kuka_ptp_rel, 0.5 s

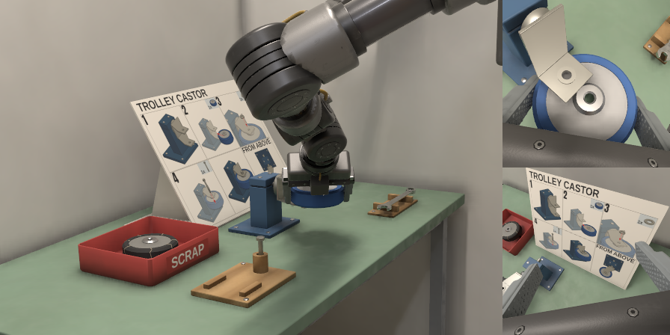R joints 122 -10 134 116 77 -25 -47, 604 -262 369, 66 39 -63, 54 -84 5, 110. L joints 62 29 -104 104 -17 -26 -108, 478 12 89, 30 -64 -71, -90 -43 1, 99. Torso joints 872. Base. Camera -53 1321 472, 44 -87 -22, -89 -45 -4

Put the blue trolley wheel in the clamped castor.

R: PTP_REL {A1 0.27, A2 -0.06, A3 -0.02, A4 0.61, A5 0.21, A6 -0.02, A7 -0.52}
L: PTP_REL {A1 1.28, A2 -0.95, A3 -0.61, A4 -3.18, A5 0.65, A6 2.88, A7 0.18}
L: GRIP(89.5)
SET_base({forward 0.3, left 0.0, turn_left -0.01})
